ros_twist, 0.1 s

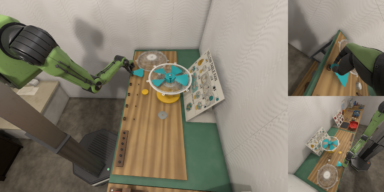R 585 -170 57, 6 -23 -97, 95 30 -1, 0, tips 14 37 123, 17 60 125, 6 44 66, -10 41 58. Base. Camera -152 -703 887, 52 31 -79, 43 -90 -7

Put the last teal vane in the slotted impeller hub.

twist: {linear: {x: -0.004, y: -0.002, z: 0.034}, angular: {x: 0.00, y: 0.00, z: 0.00}}
gripper: {position: 0.000}
thumb: {thumb_x: 0.000, thumb_y: 0.000, thumb_z: 0.000}
index: {index_x: 0.000, index_y: 0.000, index_z: 0.000}
middle: {middle_x: 0.000, middle_y: 0.000, middle_z: 0.000}
ring: {ring_x: 0.000, ring_y: 0.008, ring_z: -0.013}
cmd_vel: {linear: {x: 0.000, y: 0.000}, angular: {z: 0.00}}
